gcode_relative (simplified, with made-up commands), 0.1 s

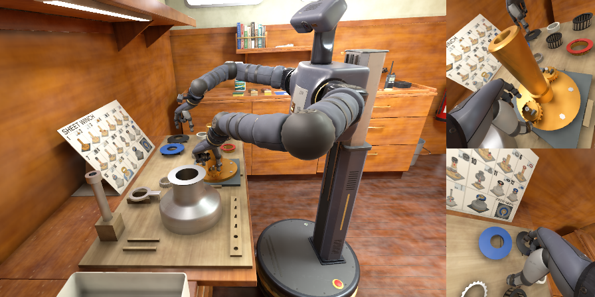R 594 -182 134, -1 0 -100, 79 -61 0, 53, tips 15 0 124, 15 93 126, 7 44 74, -10 41 66, -21 39 59. L 475 114 86, -7 -7 -99, -74 67 1, 39, tips 15 -9 124, 15 -82 126, 7 -44 66, -10 -41 58, -22 -40 53. Base. Camera 454 867 510, -4 -90 -43, -100 6 -4

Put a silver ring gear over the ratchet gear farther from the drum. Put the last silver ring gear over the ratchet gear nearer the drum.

T1 G91 G1 X0.0 Y0.0 Z0.0 A0.0 B0.0 C0.0 S53.9
T2 G91 G1 X20.1 Y1.6 Z0.8 A-0.8 B0.5 C6.7 S53.3
T2 M100 (middle) 0.0 -1.2 2.5
T2 M100 (little) 0.8 1.9 0.8
